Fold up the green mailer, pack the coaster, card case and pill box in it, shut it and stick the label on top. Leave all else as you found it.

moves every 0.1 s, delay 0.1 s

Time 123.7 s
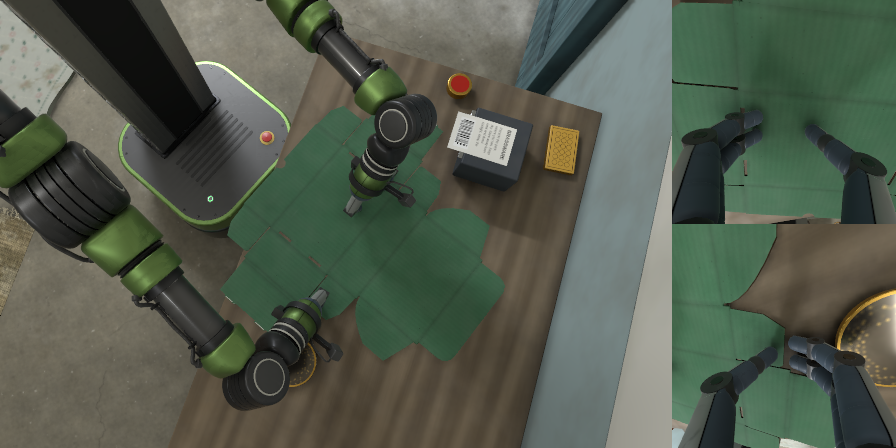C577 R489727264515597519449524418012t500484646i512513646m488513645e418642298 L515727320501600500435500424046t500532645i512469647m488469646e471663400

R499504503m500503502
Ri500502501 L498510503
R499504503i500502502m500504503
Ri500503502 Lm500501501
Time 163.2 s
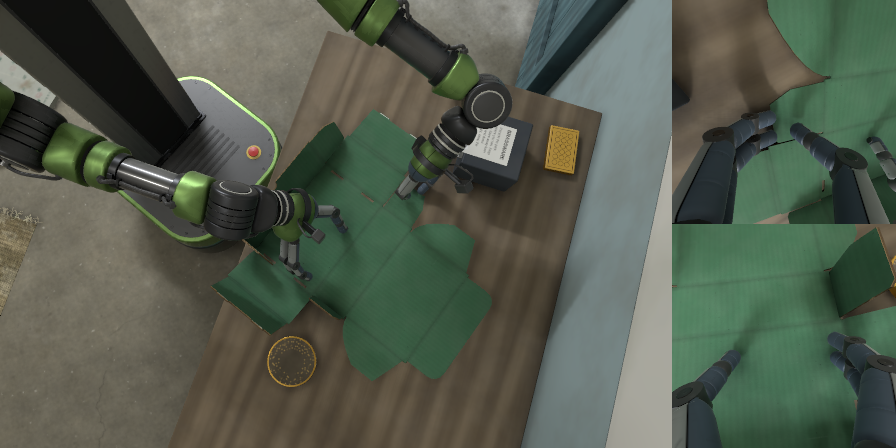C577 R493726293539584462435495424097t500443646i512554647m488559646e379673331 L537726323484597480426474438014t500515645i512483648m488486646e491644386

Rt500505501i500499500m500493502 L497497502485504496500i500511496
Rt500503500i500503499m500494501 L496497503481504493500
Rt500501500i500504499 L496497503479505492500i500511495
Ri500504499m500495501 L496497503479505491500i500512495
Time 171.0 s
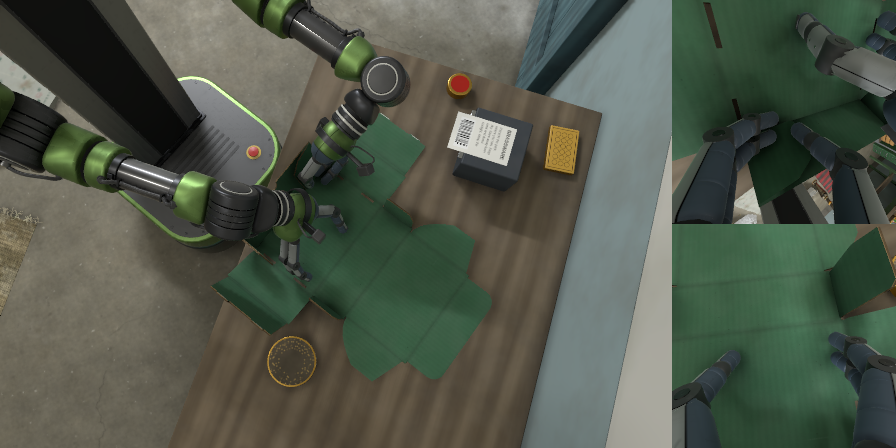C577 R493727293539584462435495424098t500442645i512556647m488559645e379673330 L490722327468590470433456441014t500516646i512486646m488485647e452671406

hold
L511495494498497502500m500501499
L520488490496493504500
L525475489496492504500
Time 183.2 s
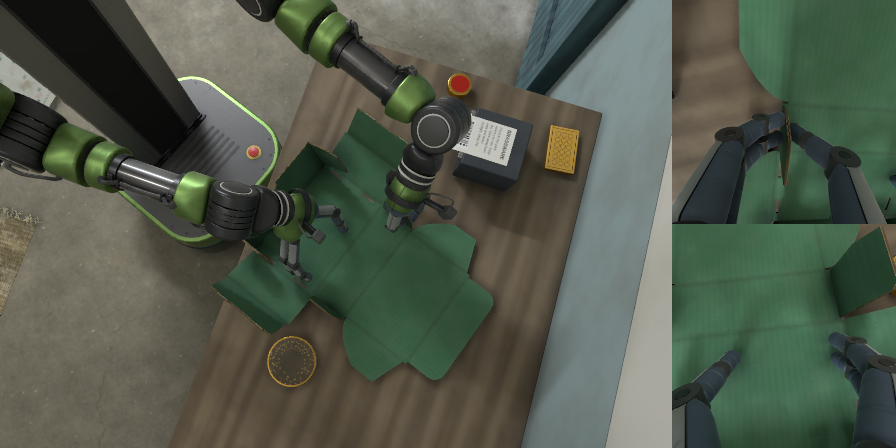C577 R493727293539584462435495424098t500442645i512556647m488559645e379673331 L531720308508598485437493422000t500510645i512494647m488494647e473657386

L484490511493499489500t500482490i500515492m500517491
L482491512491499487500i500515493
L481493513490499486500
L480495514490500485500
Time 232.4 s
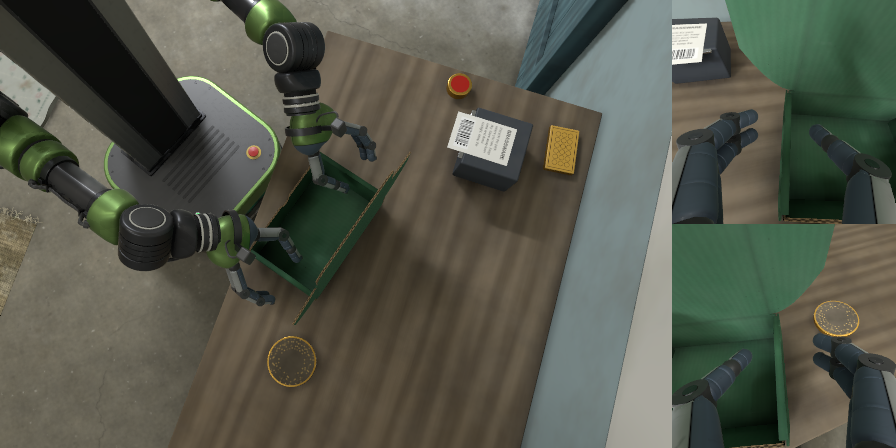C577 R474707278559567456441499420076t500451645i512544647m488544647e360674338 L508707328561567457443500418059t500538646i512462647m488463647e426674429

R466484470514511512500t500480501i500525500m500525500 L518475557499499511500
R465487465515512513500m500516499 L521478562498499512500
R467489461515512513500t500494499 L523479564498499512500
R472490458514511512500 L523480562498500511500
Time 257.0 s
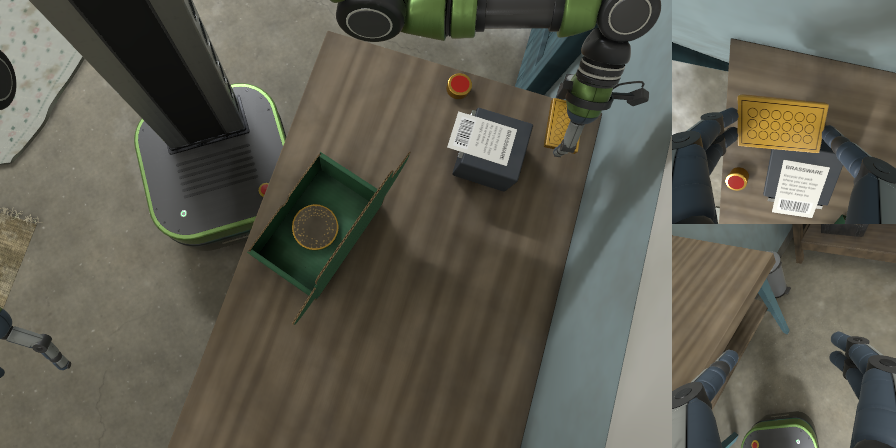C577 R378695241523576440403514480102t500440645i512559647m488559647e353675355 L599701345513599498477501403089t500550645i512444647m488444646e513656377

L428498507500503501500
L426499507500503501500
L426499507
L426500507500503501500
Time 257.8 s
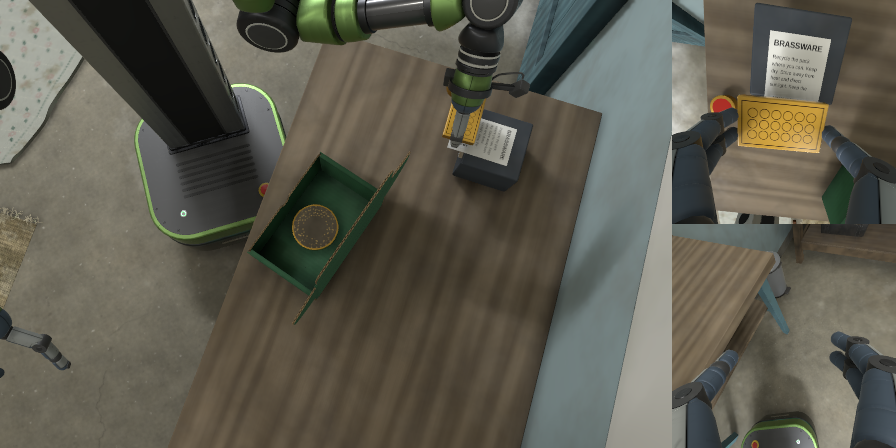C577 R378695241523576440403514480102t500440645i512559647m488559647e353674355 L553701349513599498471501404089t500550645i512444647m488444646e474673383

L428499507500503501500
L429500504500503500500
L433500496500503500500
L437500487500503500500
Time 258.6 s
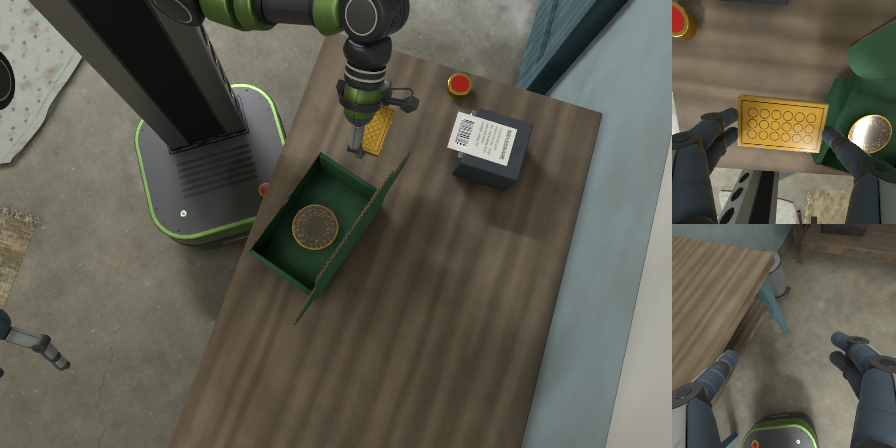C577 R377695241523576440403514480102t500440645i512559647m488559647e353674355 L512701342513599498465502406089t500550645i512444647m488444646e438672395

L461500441498503499500
L462500439498503498500
L462501438498503498500
L463502439498503499500
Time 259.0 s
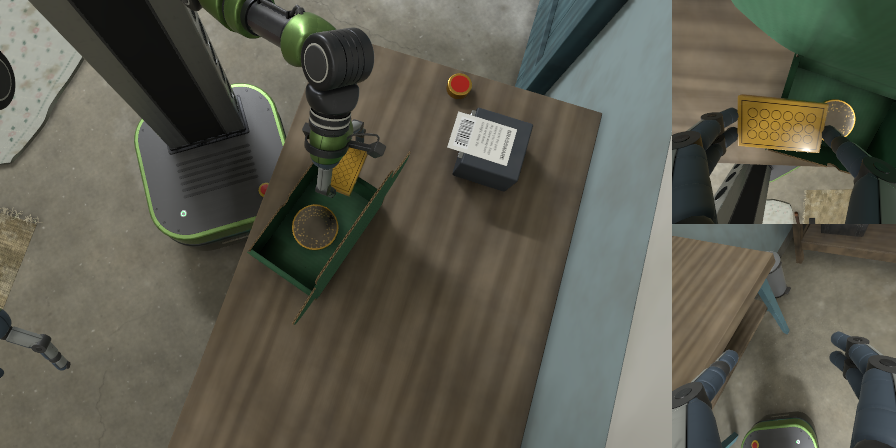C577 R378695241523576440403514480102t500440645i512559647m488559647e353674355 L500701324515599497462503408089t500550645i512444647m488444646e442672402

L468509446498503500500
L474518456
L483532471500501502500
L491543483500501503500
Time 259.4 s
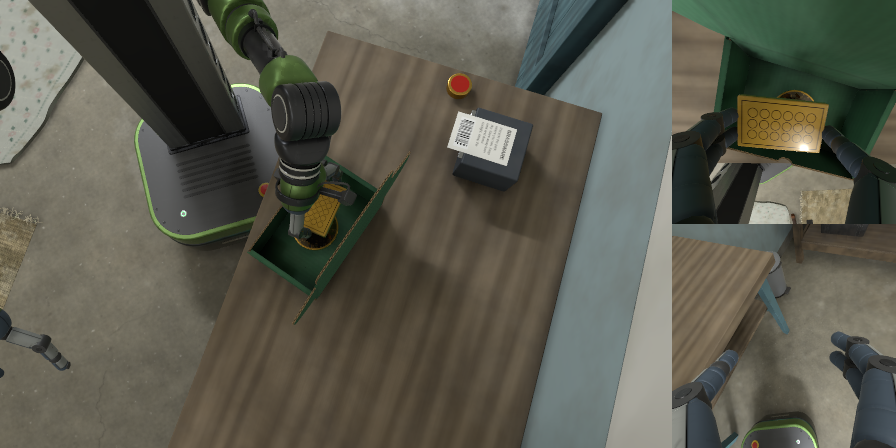C577 R378695241523576440403514480102t500440645i512559647m488559647e353674355 L491705307515599495459502409089t500550645i512444647m488444646e451673400

L497548493501501503500
L499547498
L500538500500500502500
L500527501
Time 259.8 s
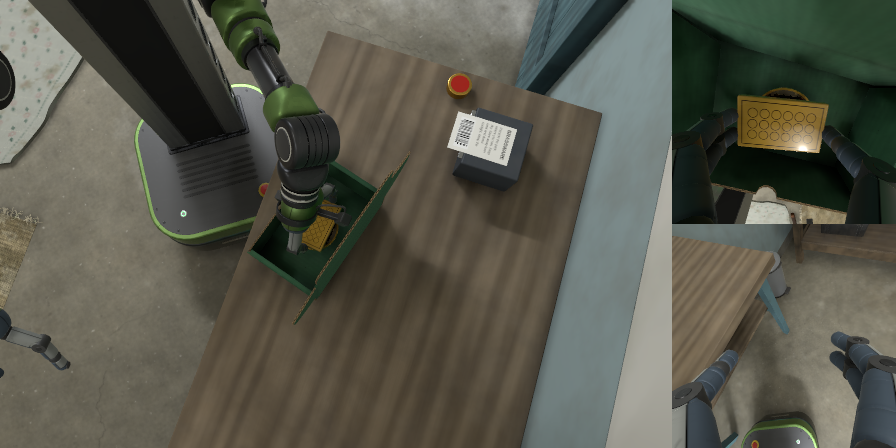C577 R378695241523576440403514480102t500440645i512559647m488559647e353674355 L489719304512599497458502409089t500550645i512444647m488444646e452673399

L500515501
hold
hold
hold
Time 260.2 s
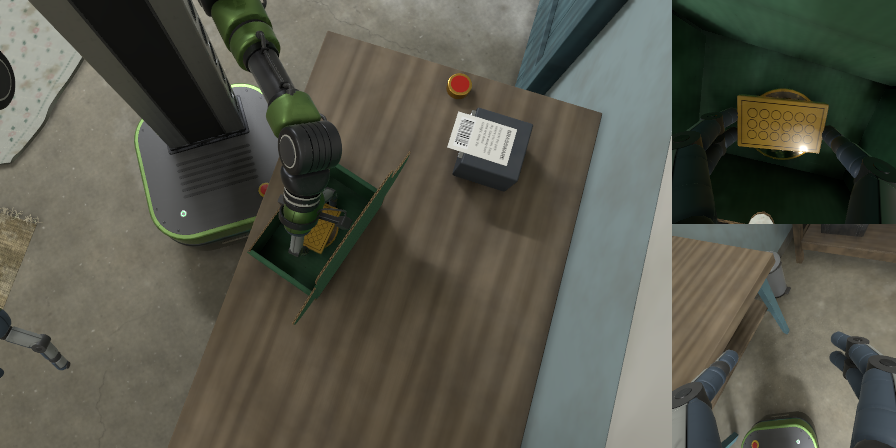C577 R377695241523576440403514480102t500440645i512559647m488559647e353674355 L489724304512599496459501409089t500550645i512444647m488444646e452673400

Lt500491500i500508501m500509501
L500501501t500497500i500503500m500503500
L500500501t500501500i500499500m500499500
L500497501t500502500i500498500m500498500
L500486502500500499500t500503500i500497500m500497500
L501472504t500504500i500496500m500496500
L501459506499500498500t500511500i500494500m500494500
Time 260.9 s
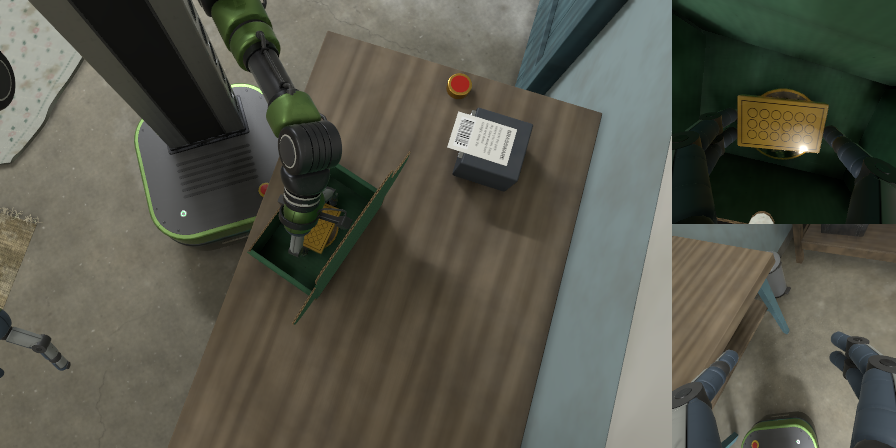C577 R378695241523576440403514480102t500440645i512559647m488559647e353675355 L489724304512599496459501409094t500552645i512441647m488441646e452673400

L501450508499500497500t500509500i500497500m500498500
L501446508499500497500i500501500m500501500
L501448508499500497500i500502500m500502500
L501462506
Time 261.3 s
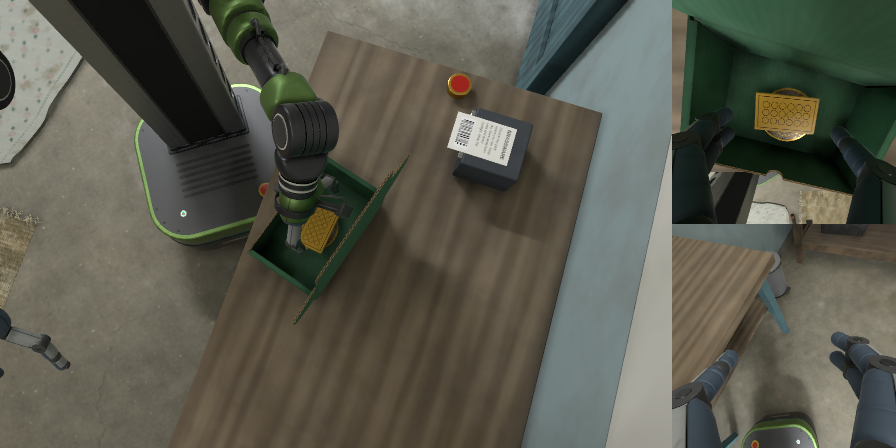C577 R378695241523576440403514480102t500440645i512559647m488559647e353674355 L490709306514599495458502409107t500562645i512438647m488438646e452673400

L501478504
hold
hold
hold
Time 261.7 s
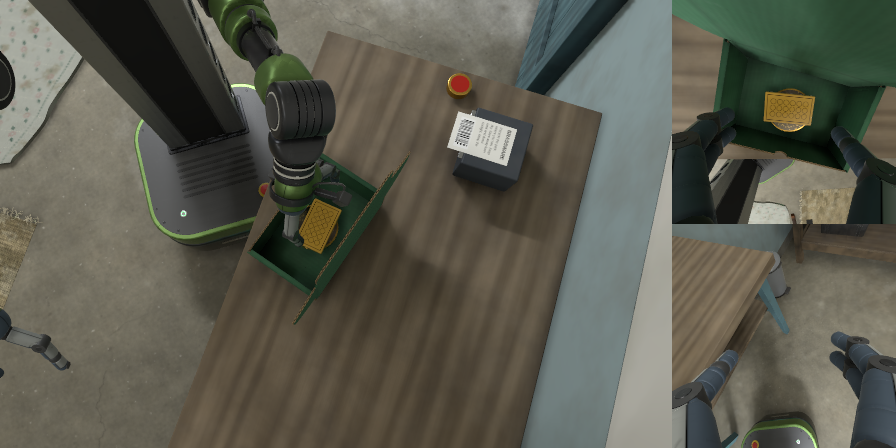C577 R378695241523576440403514480102t500440645i512559647m488559647e353674355 L490700307516599494459502409106t500562645i512439647m488439646e452673399

hold
hold
hold
L500500501
L501501501
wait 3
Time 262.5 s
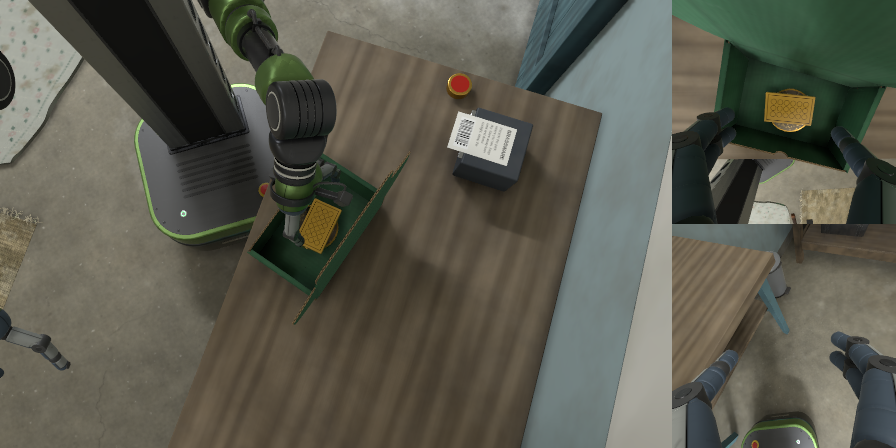C577 R378695241523576440403514480102t500440645i512559647m488559647e353674355 L490700307516599495459502409106t500562645i512439647m488439646e452673399

hold
B500498506
B499496518
B497493531
B496489542
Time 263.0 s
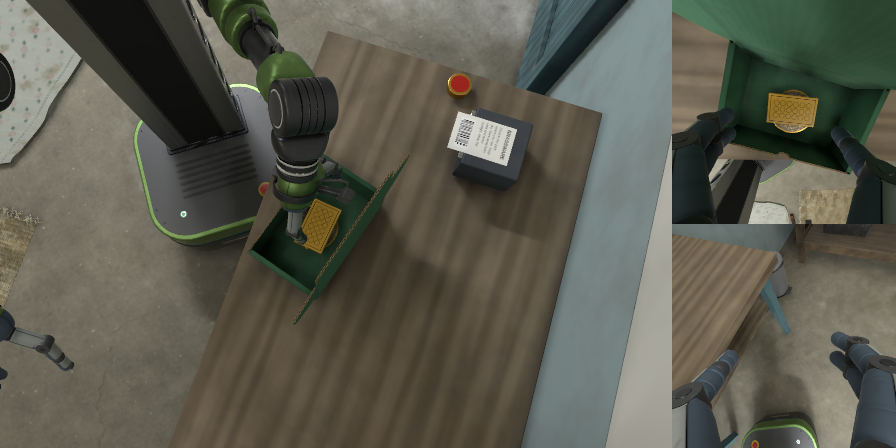C577 R380695241525576440403514478102t500440645i512559647m488559647e353674354 L492700309516599495461502408106t500562645i512439647m488439646e451673400

B496486553
B496485562
B495483568
B495482573
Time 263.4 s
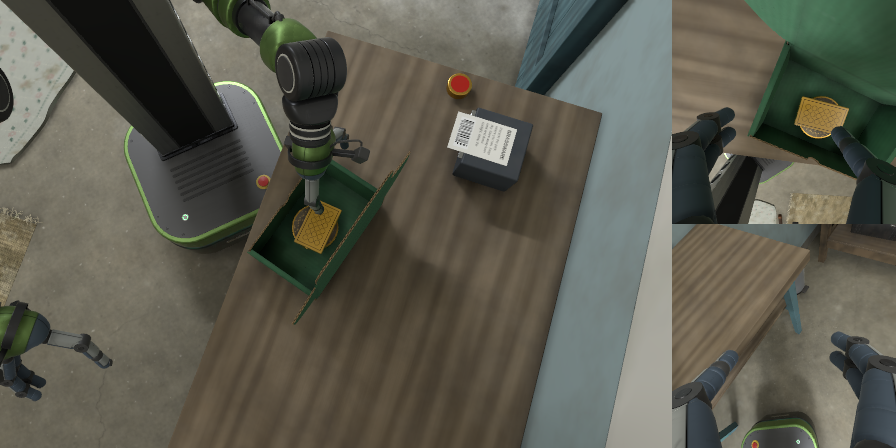C577 R397695239533576445408514464102t500440645i512559647m488559647e353674347 L497700324517599498475502403106t500562645i512439647m488439646e443673408

B495481576
B495481577
B495481575
B496483570
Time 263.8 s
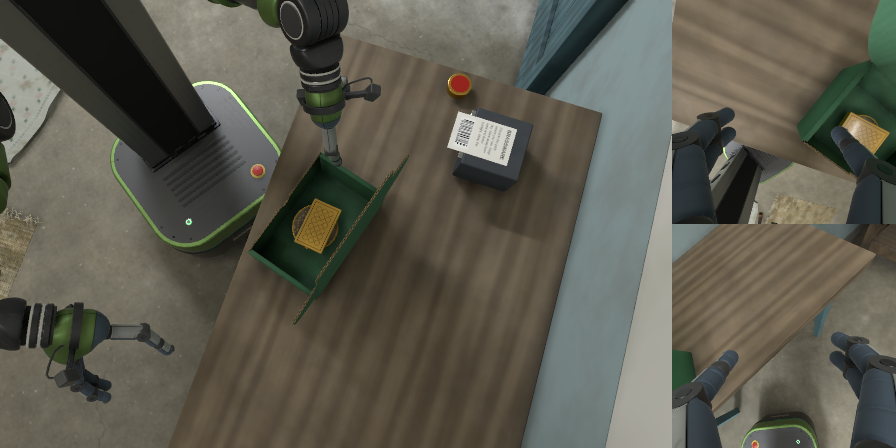C577 R423695242545576454418514444102t500440645i512559647m488559647e355674337 L501700347517599501498502400106t500562645i512439647m488439646e429673416

B496484564
B496486557
B496488547
B497491535
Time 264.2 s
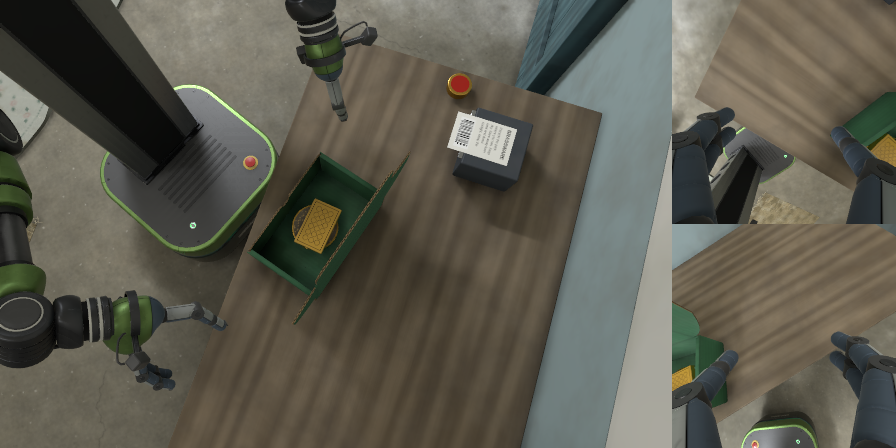C577 R444695249553576464431514429102t500440645i512559647m488559647e359674329 L500700367516599505517502402106t500562645i512439647m488439646e416673421

B498495523
B499498511
hold
hold
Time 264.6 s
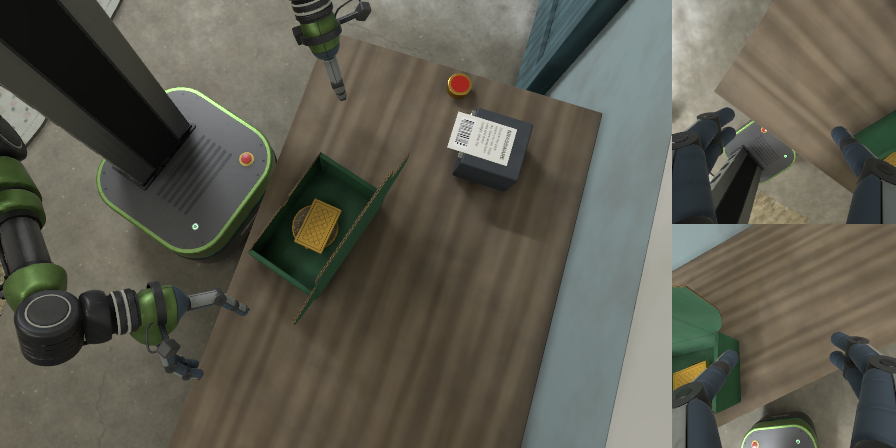C577 R452695253556576468437514424102t500440645i512559647m488559647e361674326 L498700375516599506525502403106t500562645i512439647m488439646e411673423

hold
L499499500
hold
hold
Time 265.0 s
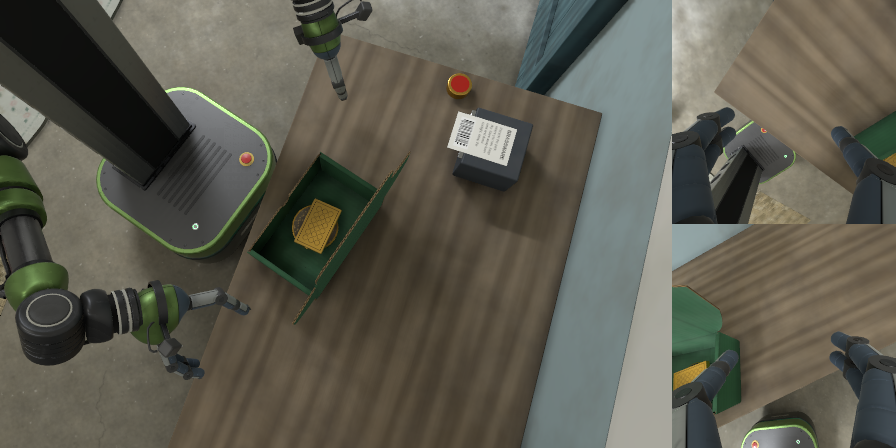C577 R452695253556576468437514424102t500440645i512559647m488559647e361674326 L498700375516599506525502403106t500562645i512439647m488439646e411673423

hold
Rt500503500i500498500m500498500 L522500502500505501500t500497500i500502500m500503500
Rt500511500i500490500m500489500 L543500503500510502500t500494500i500504500m500506500
Rt500512500i500488500m500488500 L562499504500514503500i500505500
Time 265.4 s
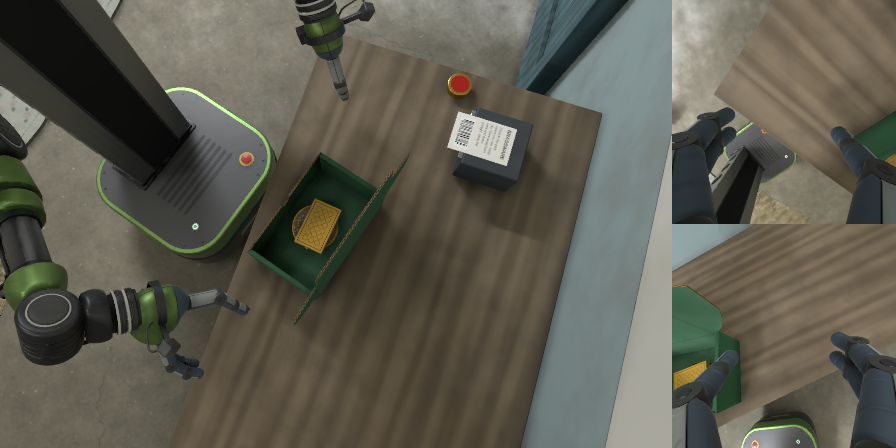C577 R452695253556576468437514424100t500441645i512558647m488558647e361674326 L501700375515599506523502403104t500561645i512440647m488440646e412674422

Rt500512500i500488500m500488500 L569499504500515504500t500495500i500505500m500505500
Rt500512500i500488500m500488500 L571499504500516504500t500498500i500501500m500502500
Rt500502500i500499500m500499500 L571498505500516504500t500494501i500503501m500505501
Rt500506500i500496500m500496500 L571498505500516503500t500499500i500502500m500501500
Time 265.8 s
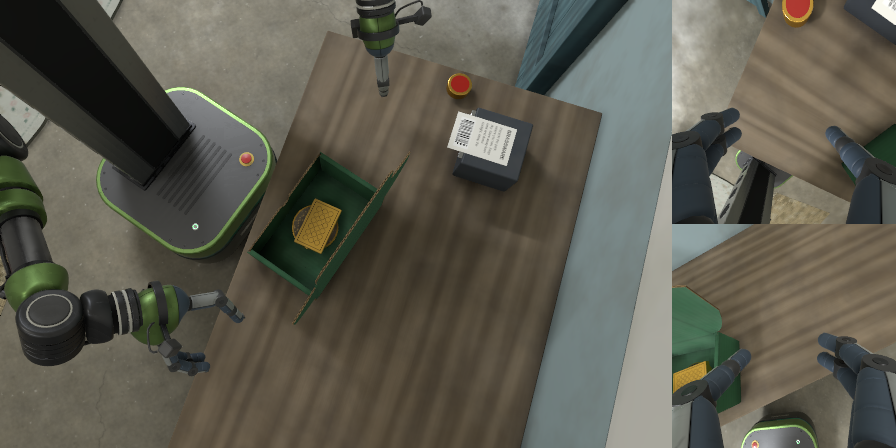C577 R452695253556576468437514424070t500456646i512543647m488543647e361675326 L523701376512599504506503400094t500556645i512444647m488445646e434674414

Ri500495500m500496500 L570498505500516503500
Rt500505500i500496500m500496500 L570498504500516503500t500502500m500499500
Rt500502500 L569499504500515503500
Rt500503500i500498500m500498500 L563505503500514503500
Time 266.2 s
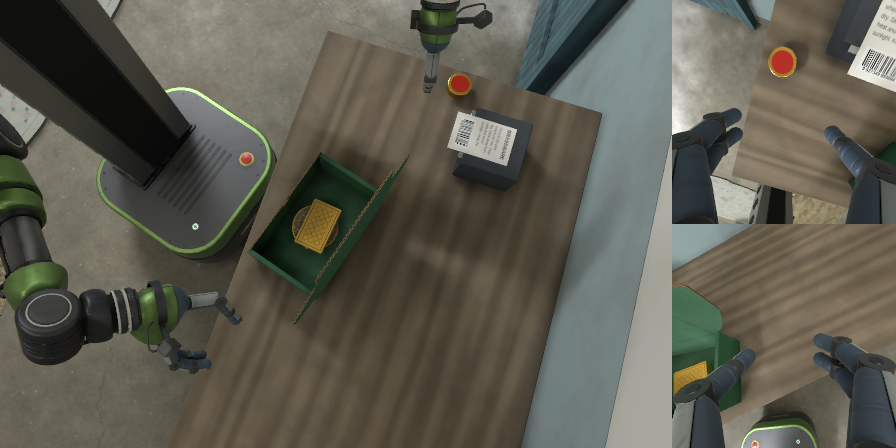C577 R452695253556576468437514424063t500460646i512540647m488540647e361674326 L546701377508600502488503401091t500555645i512446647m488446647e458668410

Rt500501500 L552513503500512503500
Rt500499500 L535527503
Rt500499500 L519537502
L507532501
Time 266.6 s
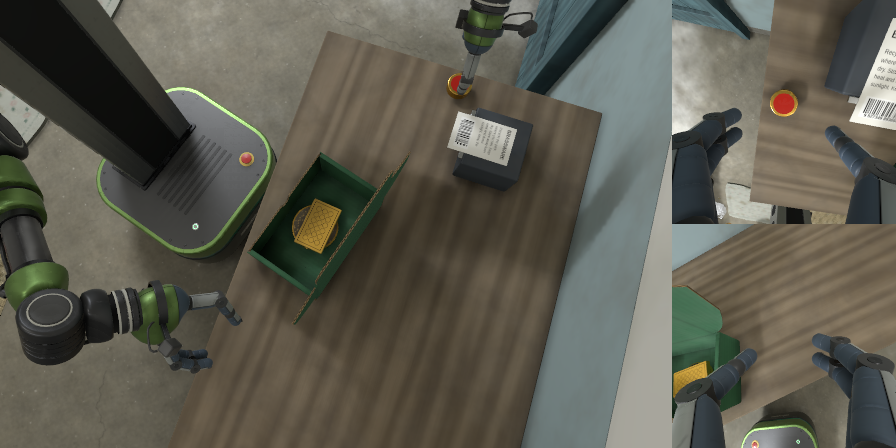C577 R452695253556576468437514424061t500461646i512539647m488539647e361674326 L562706378504600501476502403092t500555646i512446647m488446647e477657408

L501519500500501499500
hold
hold
hold
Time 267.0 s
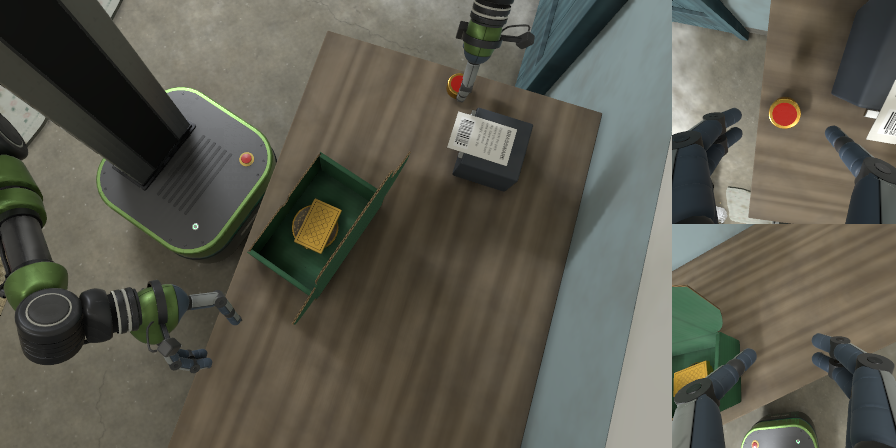C577 R452695253556576468437514424061t500461646i512539647m488538647e361674326 L563713378505600501475502403092t500555646i512446647m488446647e479656408

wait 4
R499499501
hold
hold
R499499500 L499511500t500496500i500504500m500505500
L500524500
L500532500t500496500i500505500m500505500
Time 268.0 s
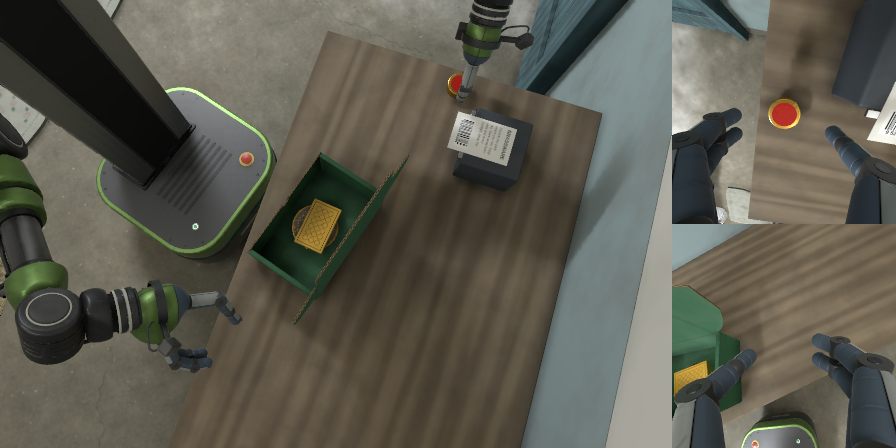C577 R452695253556576468437514424061t500461646i512539647m488538647e361674326 L563713378505600501475502403091t500555646i512447647m488447647e479656408

L500533500t500496500i500505500m500505500
L499527501t500495500i500505500m500505500
L499520501i500505500m500505500
L499512501t500495500i500505500m500505500
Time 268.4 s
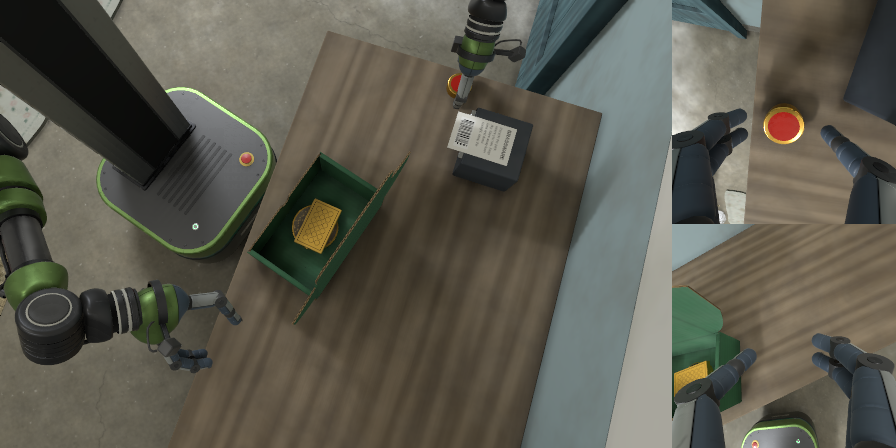C577 R452695253556576468437514424061t500461646i512539647m488538647e361674326 L563724378505600501475502403079t500549646i512453647m488453647e480655408

Lt500495500i500505500m500505500
Lt500495500i500505500m500505500
Lt500495500i500505500m500505500
Lt500495500i500505500m500505500
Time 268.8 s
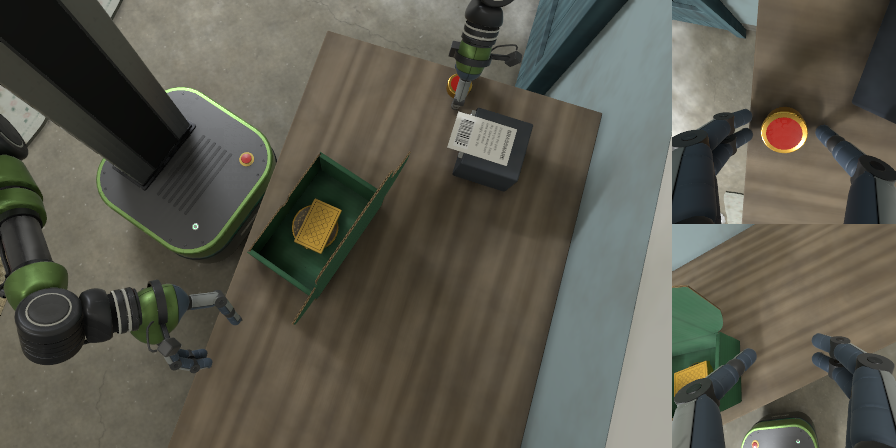C577 R452695253556576468437514424061t500461646i512539647m488538647e361674326 L563727379505600501475502403068t500544646i512458647m488459647e481655408

Lt500495500i500505500m500505500
Lt500495500i500505500m500505500
Lt500495500i500505500m500505500
Lt500495500i500505500m500505500
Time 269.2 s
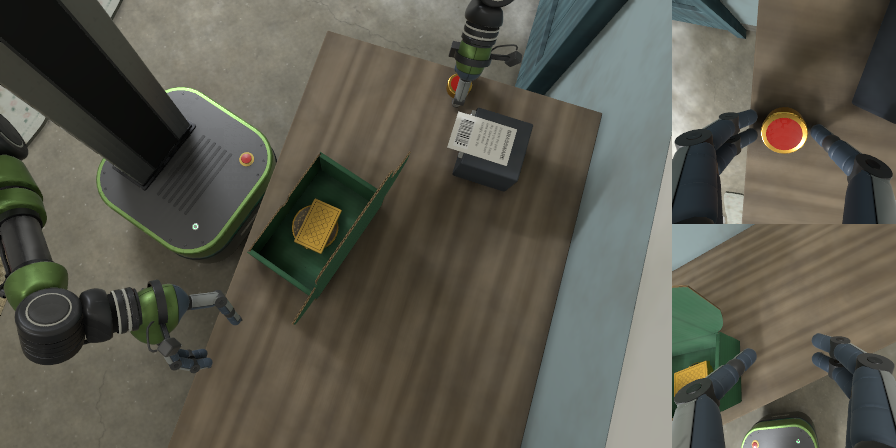C577 R452695253556576468437514424061t500461646i512539647m488538647e361674326 L563727379505600501475502403057t500538646i512463647m488464647e481655408

Lt500495500i500505500m500505500
Lt500495500i500505500m500505500
Lt500495500i500505500m500505500
Lt500499500i500505500m500501500
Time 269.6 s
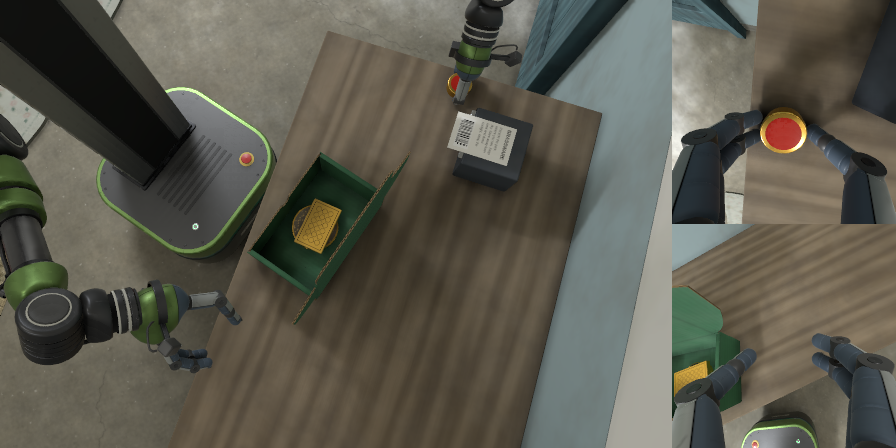C577 R452695253556576468437514424061t500461646i512539647m488538647e361674326 L563727379505600501475502403047t500533646i512469647m488469647e481655408

Li500505500
Lt500495499i500503499m500504499
Lt500490498i500505499m500507499
Lt500486497i500507498m500509498
Li500508498m500509498
Lt500488497i500509498m500510498
hold
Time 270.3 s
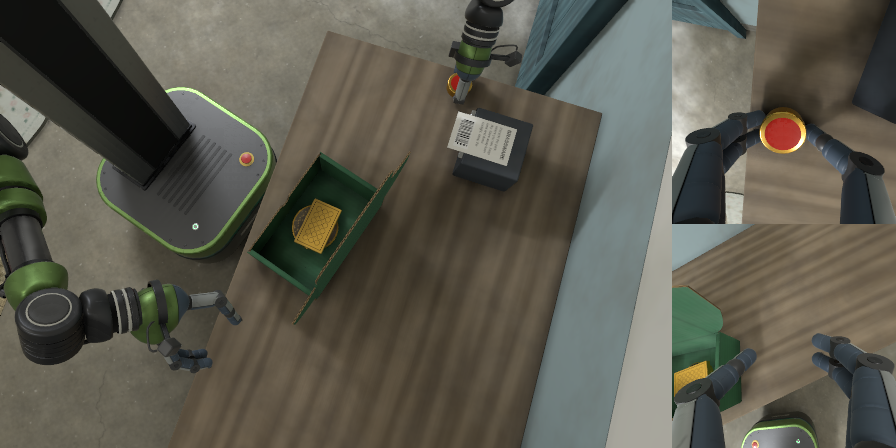C577 R452695253556576468437514424061t500461646i512539647m488538647e361674326 L563727379505600501475502403042t500530645i512472647m488470647e481655408

hold
L499483500
L498467500
L498449499
L495441498
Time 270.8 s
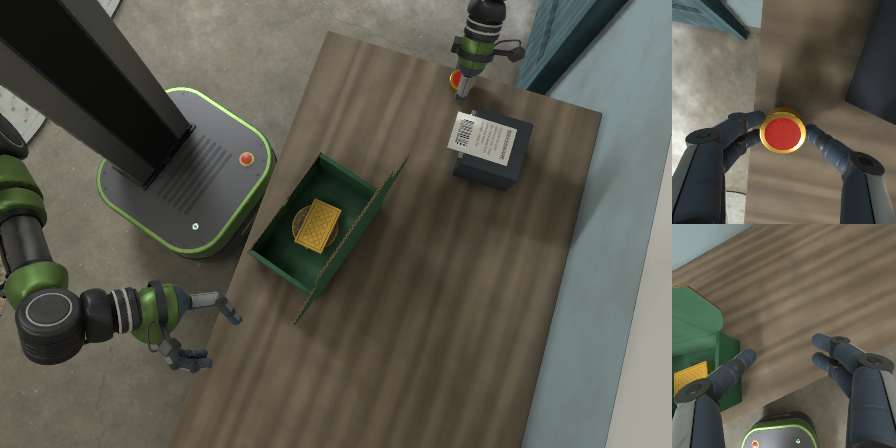C577 R452695253556576468437514424061t500461646i512539647m488538647e361674326 L563721378505600501475502403042t500530645i512472647m488470647e480656408

L488442494
L479450489500501500500
L466465482500502500500
L454478475500503501500
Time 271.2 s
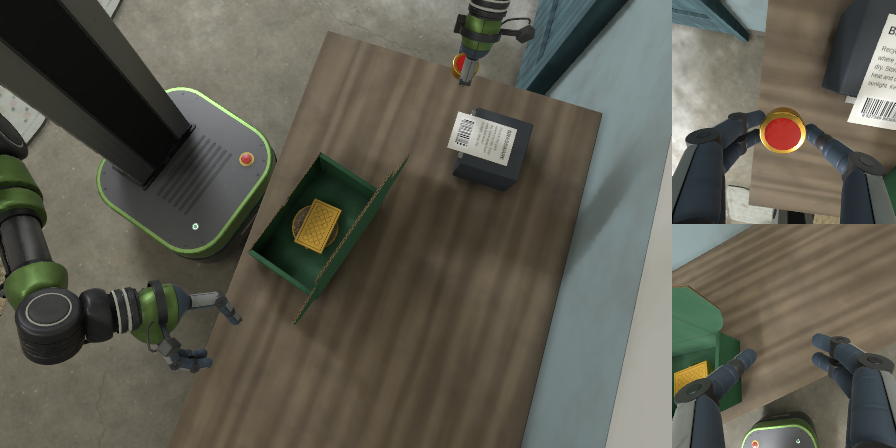C577 R452695253556576468437514424061t500461646i512539647m488538647e361674326 L560704376506600501475502403042t500530645i512472647m488470647e477658408

L445489470500504501500
L440494467500504501500
L437498466500504500500
L437499465500504500500
